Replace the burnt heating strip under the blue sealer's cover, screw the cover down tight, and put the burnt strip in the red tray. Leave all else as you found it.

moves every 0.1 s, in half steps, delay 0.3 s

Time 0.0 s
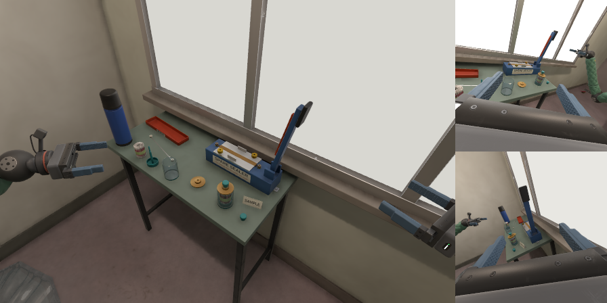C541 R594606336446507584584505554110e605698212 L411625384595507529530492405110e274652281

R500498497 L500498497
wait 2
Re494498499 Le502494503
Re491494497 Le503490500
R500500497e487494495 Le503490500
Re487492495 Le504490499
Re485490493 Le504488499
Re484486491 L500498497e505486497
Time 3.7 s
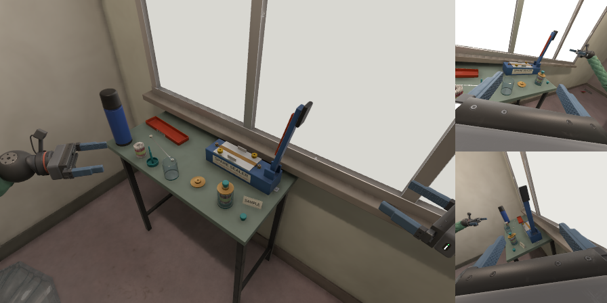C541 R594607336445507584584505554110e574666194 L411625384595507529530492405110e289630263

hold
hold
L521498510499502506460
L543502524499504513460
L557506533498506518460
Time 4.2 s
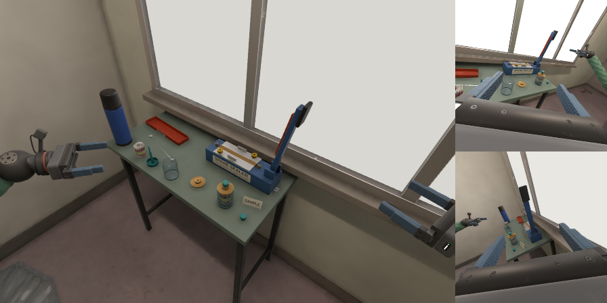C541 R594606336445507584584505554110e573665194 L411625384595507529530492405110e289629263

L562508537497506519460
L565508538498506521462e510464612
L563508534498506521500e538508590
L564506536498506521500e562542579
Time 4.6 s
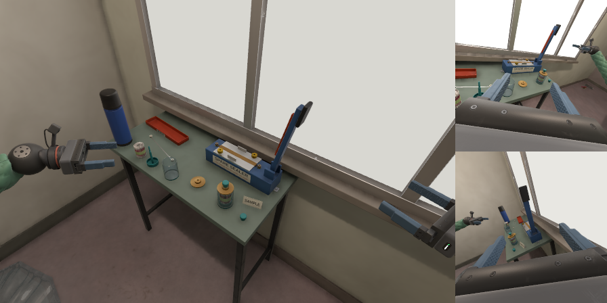C541 R594606336446507584584505554110e573665194 L417625388595513527528493404082e287623277

L569506540496508522500e585568573
L577508544497508524500e613588575
L586512550498508528500e640598578
L590512552499508530500e636568590
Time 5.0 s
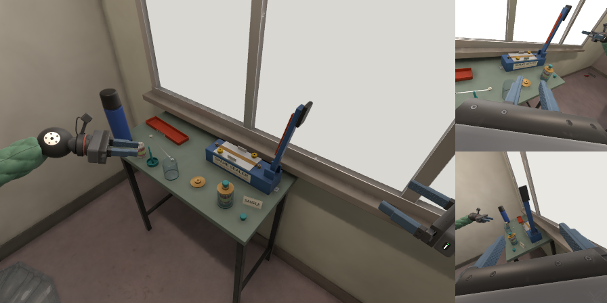C541 R594606336445507583584505554110e573665194 L433629398593530522524495403033e293623297

L591510554499510530500e613522606
L590510556499510530500
L589510555499508530500
L591508554502506523500
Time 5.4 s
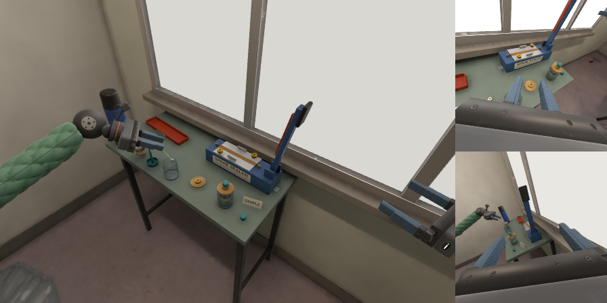C541 R594606336445507584584505554110e573665194 L451632409587548515518497402033e319640313

L587506552500504514500
L570504541500502507500
L548500530
L522498514
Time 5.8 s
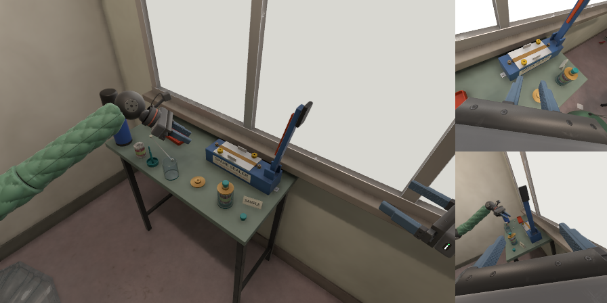C541 R594607336445507584584505554110e573665194 L471635421576565509512500401033e340637336

hold
hold
hold
hold
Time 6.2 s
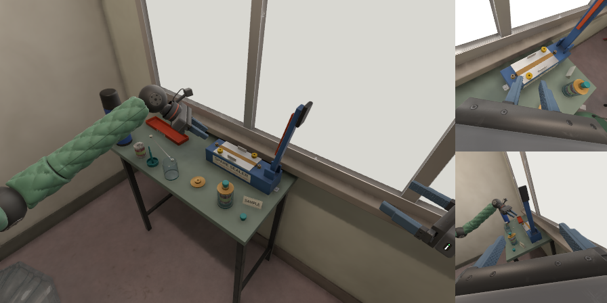C541 R594607336445507583584505554110e573665193 L482636428574567508511500401033e352637343

hold
hold
hold
L496494498
hold
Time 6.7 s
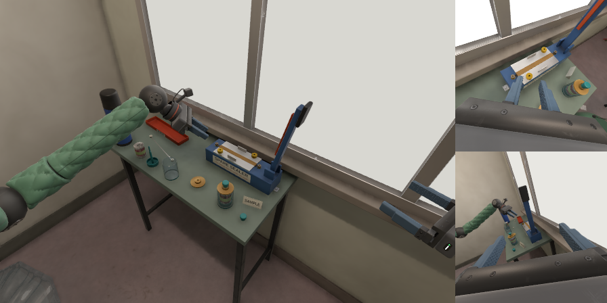C541 R594607336445507584584505554110e573665193 L482636428574567508511500401033e352637343

hold
hold
L502502499528528509500
L504506499559556518500
L504506499568570521500
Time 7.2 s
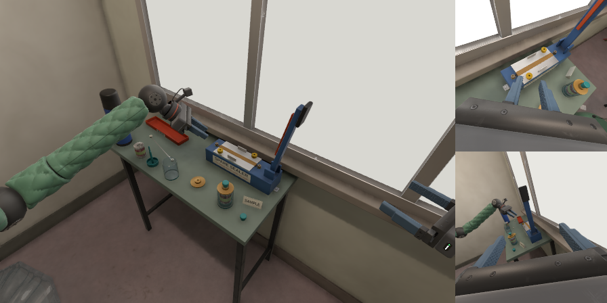C541 R594606336445507584584505554110e573665193 L482635428574567508511500401033e352637343

L506508498566572522500
L507506500565574520500
L506506501564576521500
L504506499561578521500
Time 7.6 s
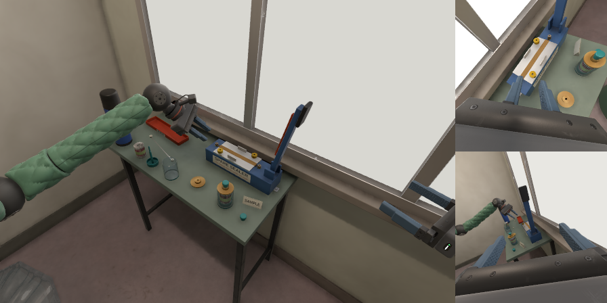C541 R594607336445507584584505554110e573665193 L483637428568573508470538412033e351632347

L506506498561580521500
L506506498558582520500e510462532
L506506498555584520500
L504506499553586519500
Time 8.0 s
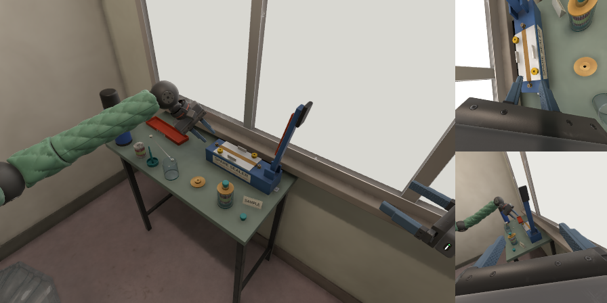C541 R594607336445507584584505554110e573665193 L485639428560580507426559468033e351624354

L504508499551586521500
L506506501548586520500
L506506501547590518500
L504506499544590518500
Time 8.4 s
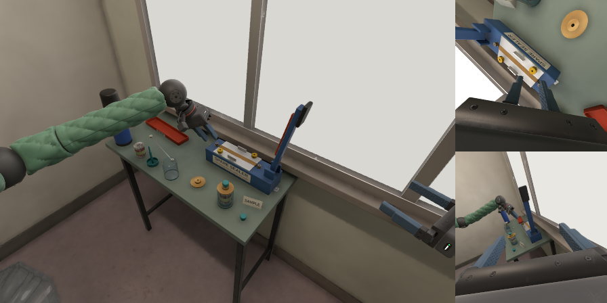C541 R594607336445507584584505554110e573665193 L487642429552586506421545541033e352616360

L504506499543592519500e525464529
L506504498540592519500
L506504498537592518500
L506506498534596518500
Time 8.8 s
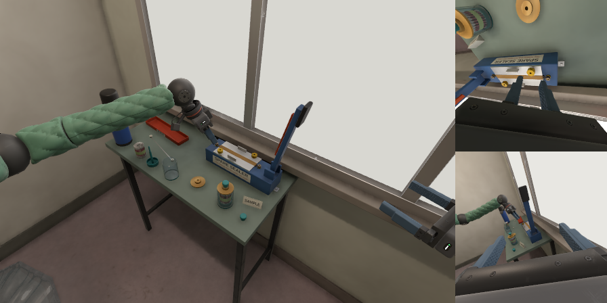C541 R594607336445507584584505554110e573665193 L488644429542591505464512592033e355610365

L504506499533596519500
L504506499529596517500
L504506499526596516500e533468523
L504506499524598517500
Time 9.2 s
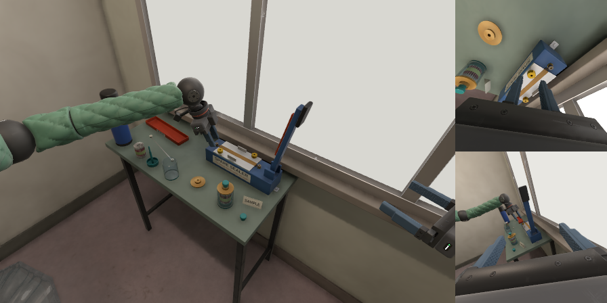C541 R594607336445507584584505554110e573665193 L490646429533594504524488596033e359602370

L506504501521598517500
L504504499517596515500
L504504499516600516500
L504504499513600515500
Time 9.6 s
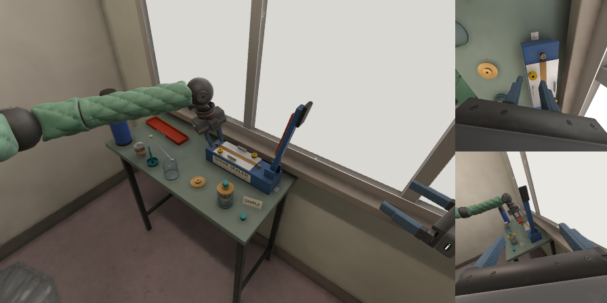C541 R594606336445507584584505554110e573665193 L491648429523597502583479552033e364595374

L504506499510600515500e539474517
L506504498509602513500
L504504499506598513500
L503504500504582512500
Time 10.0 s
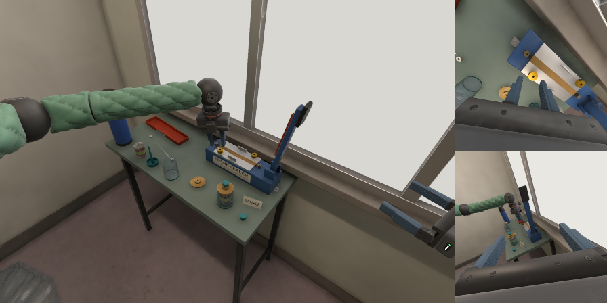C541 R594607336445507584584505554110e573665193 L493650429511599501595490471033e370590378

L503500500501562509500
L500500497499536506500
hold
L497496500
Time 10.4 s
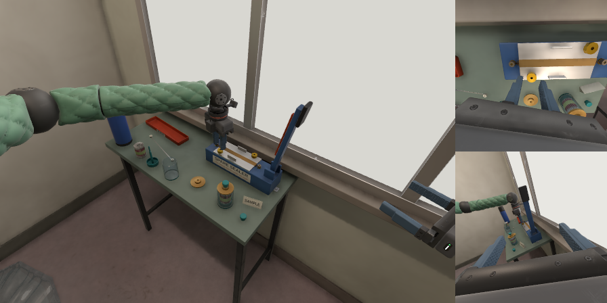C541 R594607336445507584584505554110e573665193 L494651430502600501557499418033e376585381

hold
hold
hold
L499516498
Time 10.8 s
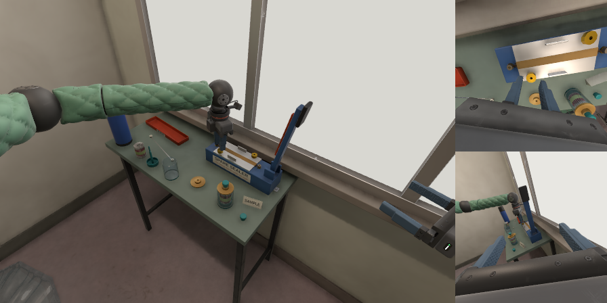C541 R594606336445507584584505554110e573665193 L494651429500600500548500412033e378584381

L500532500502498499500
R497496500 L499532498
L497520500
L497508500
hold
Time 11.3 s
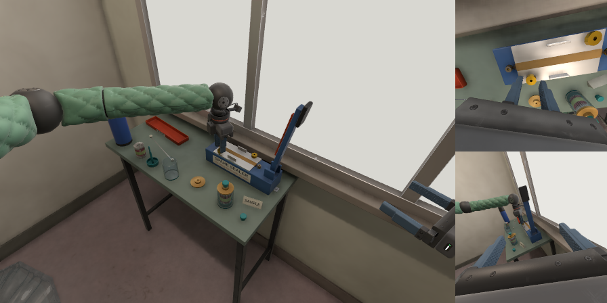C541 R594607336445507584584505554110e573665193 L494655430500600500549500413033e378586381

hold
L499496498500496500467
L499496498500490500500e510500500
L497498500500468500500e512506499
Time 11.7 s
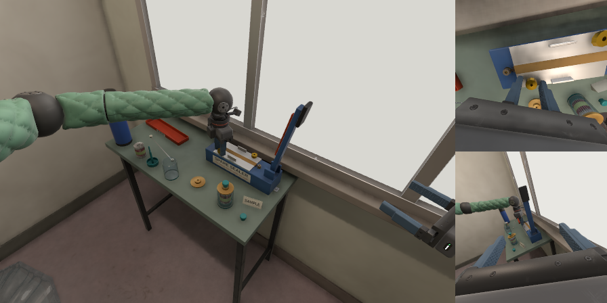C541 R594606336445507584584505554110e573665193 L494658430500600500549500413033e378587380

L497498500500444500500
L497498500500416500500
L497498500500396500500e511520495
L497498500500390500500
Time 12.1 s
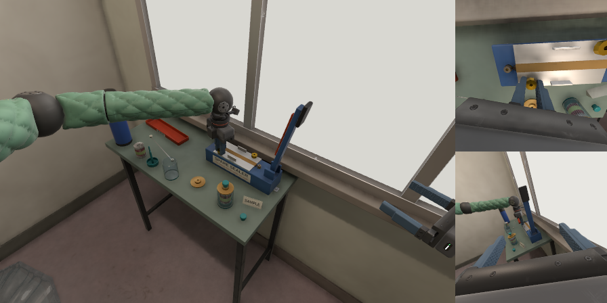C541 R594606336445507584584505554110e573665193 L494658430500600500559500419020e378587380

L497498500500386500500
L499498498500388500500
L499498498500388500500e514524493
L499498498500386500500
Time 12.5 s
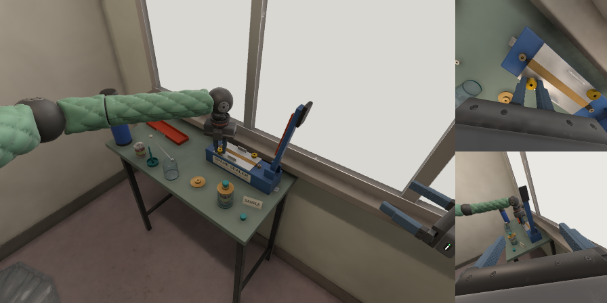C541 R594606336445507584584505554110e573665193 L494658430500600500599500488020e379591379

L497498500500386500500
L497498500500384500500
L497498500500384500500
L499498498500386500500e516528489
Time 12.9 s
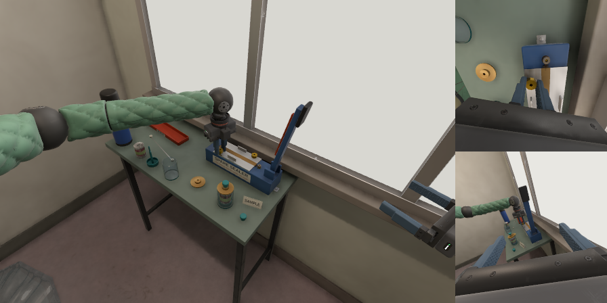C541 R594606336445507584584505554110e573665193 L494658430500600500575500566020e379596377

L499498498500388500500
L500496500500386500500
L500496500500388500500
L500496500502386499500e520532486
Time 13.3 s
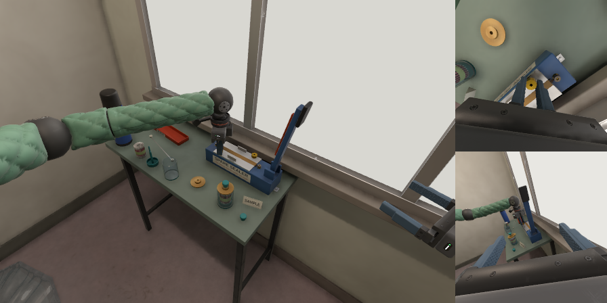C541 R594606336445507584584505554110e573665193 L494658429500600500499500600020e380603375

L498496501502386499500
L498496501500386500500
L498496501500386500500
L498494501502386499500e525532483
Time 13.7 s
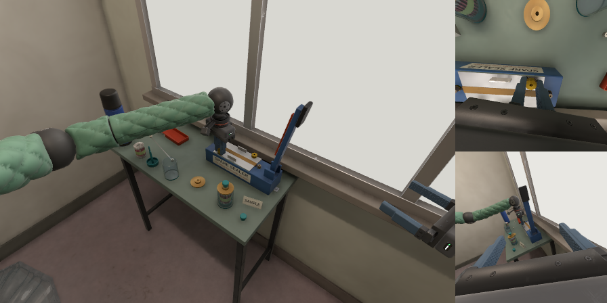C541 R594606336445507584584505554110e573665193 L494658429500600500425500566020e382609372

L498494501502386499500
L498494501502386499500
L498494501502386499500e531536478
L498494501500388500500
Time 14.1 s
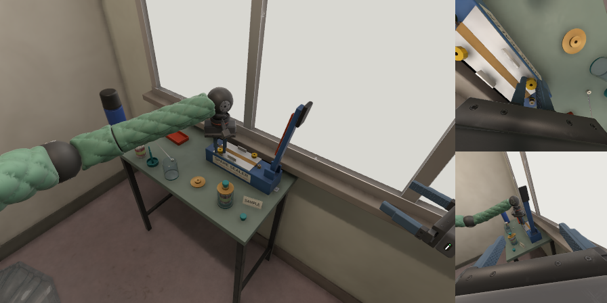C541 R594606336445507584584505554110e573665193 L494658429500600499401500486020e385617368

L498492501500388500500
L498492501500386500500e539538475
L497492500500386500500e539536475
L497492500502386499500e544534472
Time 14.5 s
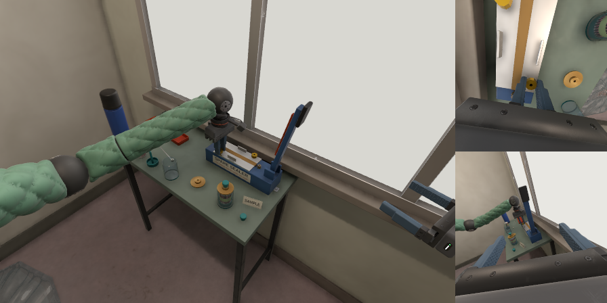C541 R594606336445507584584505554110e573665193 L494658429500600500444500417020e390625362

L497492500500394500500e545532471
L497492500500432500500e535518483
L497492500500474500500
hold
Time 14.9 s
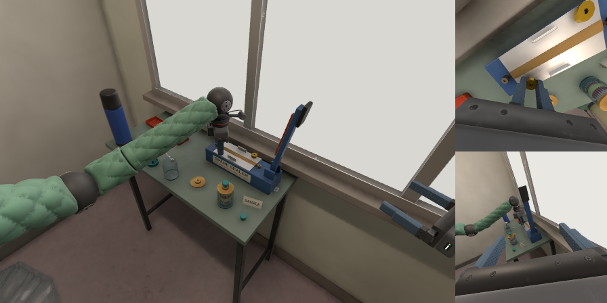C541 R594606336445507584584505554110e573665193 L494658430500600500525500403020e396634356

hold
L497492500500506500513
L497492500500516500500
L499492498502556499500
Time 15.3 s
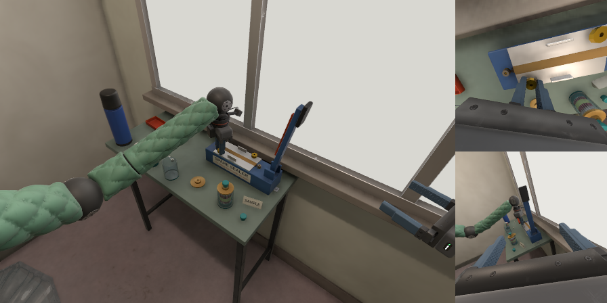C541 R594606336445507584584505554110e573665193 L494658430500600500545500411020e399637353

L500500497500598500500e474462533
L497500500500614500500
L497498500500618500500
L499500498500620500500e477454533
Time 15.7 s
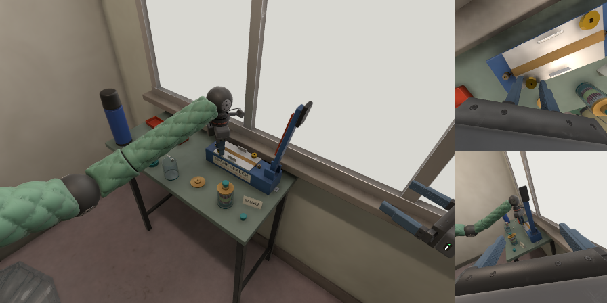C541 R594606336445507583584505554110e573665193 L494657429501600500517500401033e398635355

L499498498499618498500
L497496500499618498500
L496498498500616500500
L499498498500618500500e489456527
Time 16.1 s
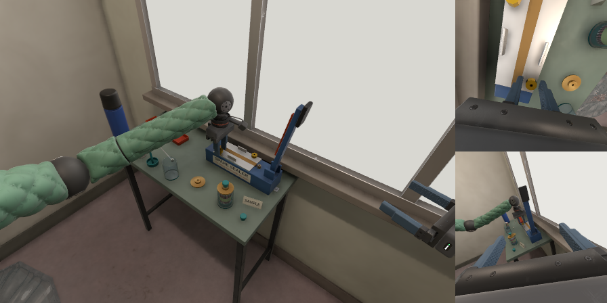C541 R594606336445507584584505554110e573665193 L495658430500600500434500425033e390626362

L497496500499618498500
L497496500499614498500
L499498498500612500500
L497496500500612500500
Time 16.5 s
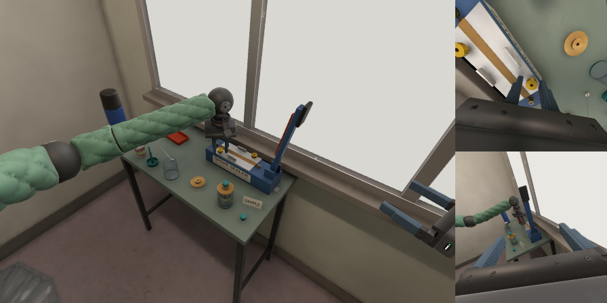C541 R594606336445507584584505554110e573665193 L495658430500600500400500503033e385617368

L497496500500614500500e498464518
L499496498500612500500
L499496498500612500500
L497496500500614500500
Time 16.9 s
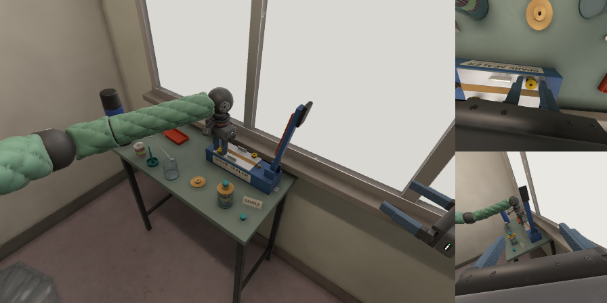C541 R594606336445507584584505554110e573665193 L494658430500600500436500577033e382610371

L497496500499614498500
L499496498499614498500e505470514
L498498497502612499500
L497496500502614499500
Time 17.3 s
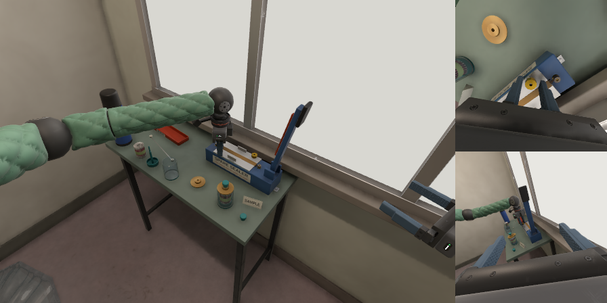C541 R594606336445507584584505554110e573665193 L494658430500600500515500599033e381603375

L497498500500614500500
L497496500500612500500
L499496498500610500500e508476509
L499496498500612500500
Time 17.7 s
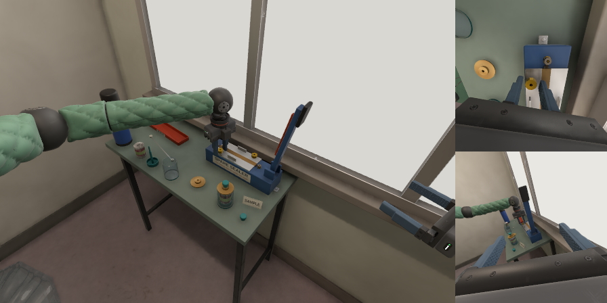C541 R594606336445507584584505554110e573665193 L494658430500600500584500554033e379597377

L497496500500614500500
L498498497500612500500
L499496498502612499500e508480509
L499496498499602498500
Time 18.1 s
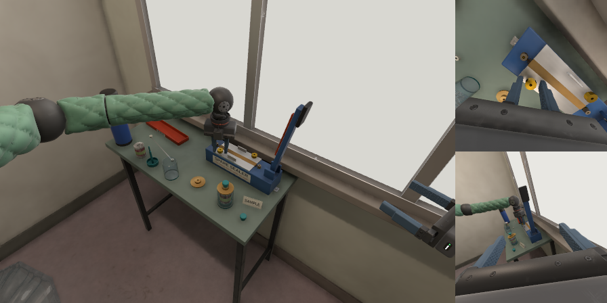C541 R594606336445507584584505554110e573665193 L494658430500600500596500473033e379591379

L497496500499564498500
L497496500
hold
hold
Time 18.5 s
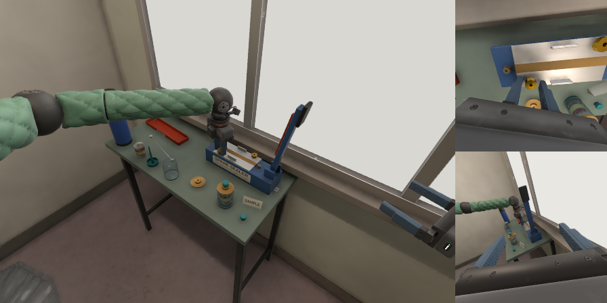C541 R594606336445507584584505554110e573665193 L495658430500600500550500414033e378587381

L499498498500492500467
L499498498500478500500
L499498498500442500500
L497496500500408500500
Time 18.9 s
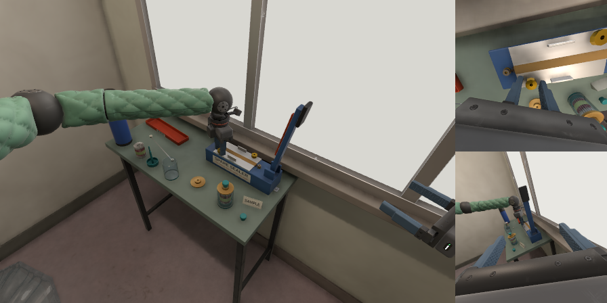C541 R594606336445507584584505554110e573665193 L494658430501600500548500412033e378586381

L497496500500392500500e514520495
L499496498500390500500
L499496498500388500500
L499496498500390500500
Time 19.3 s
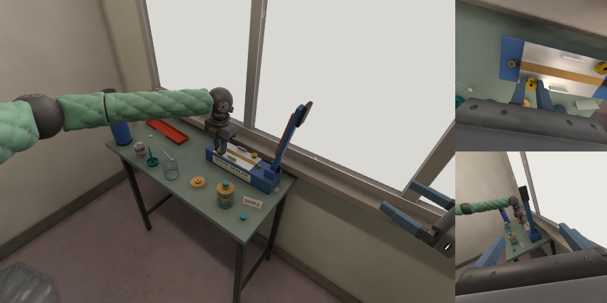C541 R594606336445507584584505554110e573665193 L494658430501600500579500438021e378589380

L499496498500386500500e514524493
L499496498500388500500
L499496498500388500500
L499496498500388500500
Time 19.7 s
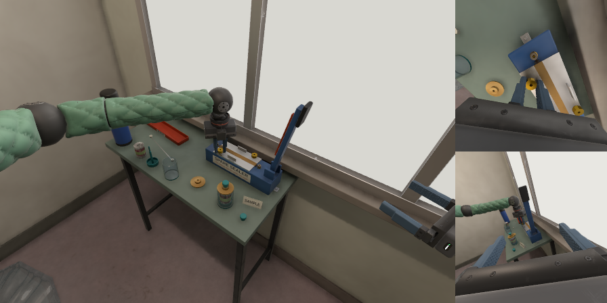C541 R594606336445507584584505554110e573665193 L494658430500600501596500527021e379594378

L499496498499386498500e516526491
L499496498499388498500
L499496498500390500500
L499496498500390500500
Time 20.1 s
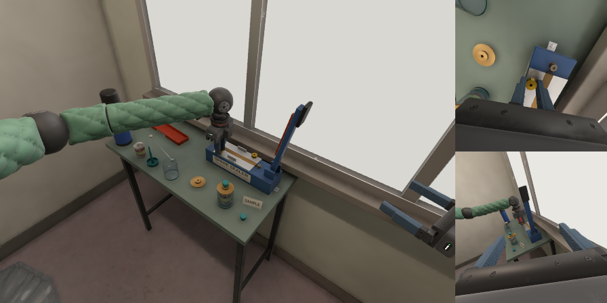C541 R594606336445507584584505554110e573665193 L494658430500600501544500590021e379599376

L500496500499388498500
L500496500499386498500e521530488
L500496500499388498500
L500494500502386499500
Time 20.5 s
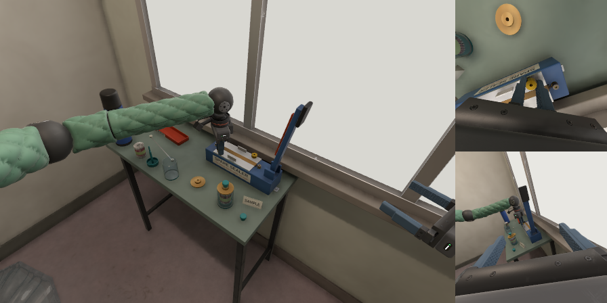C541 R594606336445507584584505554110e573665193 L494658429499600500464500593021e381605374

L500494500502382499500
L500494500500384500500e525534483
L500494500499382498500
L500494500500382497500
